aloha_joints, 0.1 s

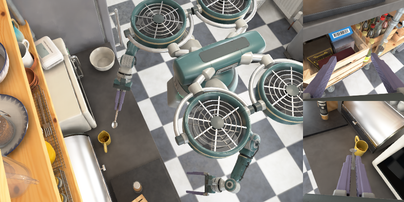R joints 53 45 -44 117 -114 67 1, 418 -67 1097, 50 57 -65, 81 -58 11, 9. L joints -36 27 41 87 98 -68 99, 218 369 865, 66 -44 -61, -46 -88 13, 80. Torso joints 632. Camera 469 435 2260, -17 -37 -91, -92 40 1
[-0.634, 0.477, 0.717, 1.525, 1.708, -1.181, 1.729, 1.00, 0.923, 0.786, -0.776, 2.044, -1.986, 1.170, 0.009, 0.11, 0.632]

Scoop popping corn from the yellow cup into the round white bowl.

[-0.633, 0.478, 0.717, 1.524, 1.709, -1.182, 1.729, 1.00, 1.158, 0.566, -0.884, 1.794, -1.995, 1.399, 0.016, 0.00, 0.632]
